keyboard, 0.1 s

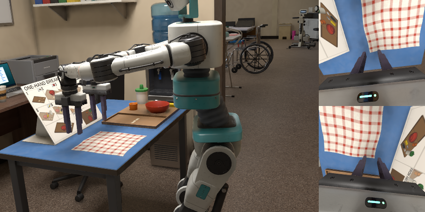R -310 490 1640, 1 100 0, -93 1 37, 42. L -387 489 1446, 0 100 0, 93 0 -36, 44. Base. Camera 1331, -1 26 96, 100 4 0

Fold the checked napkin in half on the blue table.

R> f5 L> f5
